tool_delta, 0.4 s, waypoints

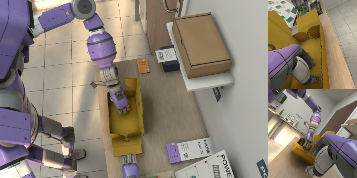R -43 1123 257, -4 80 60, -10 -60 79, 39, tips 15 20 124, 21 74 125, 4 74 125, -12 75 121. L -98 1193 550, -8 99 13, -53 -15 83, 28, tips 15 -26 124, 21 -70 125, 4 -68 126, -12 -68 121. Base. Camera 1214, -1 88 48, 100 2 0

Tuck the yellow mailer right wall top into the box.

R507479537489501502500t500500500i500500500m500500500 L500501510498500500510t500500500i501484502m499496502r500501500 B500500500
